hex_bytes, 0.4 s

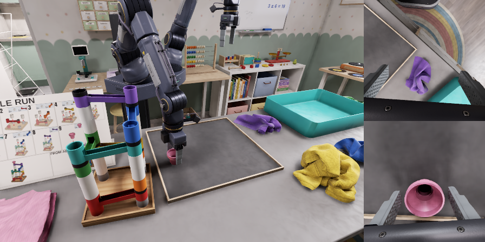R -27 471 557, 0 100 0, 45 0 -89, 72. L 223 119 984, 0 100 0, 56 0 83, 110. Base. Camera 1298, 0 50 87, 100 -1 0

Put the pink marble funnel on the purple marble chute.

7FF8038057FC8057FD83A800800800800800800000800800800
